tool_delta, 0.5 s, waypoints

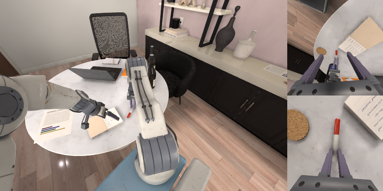R -86 718 613, -5 99 -14, -94 0 34, 15. L -187 546 390, 27 91 32, -94 19 28, 80. Camera 731, 0 69 72, 100 0 0

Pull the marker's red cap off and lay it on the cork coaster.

R504494459500500499485 L466482520
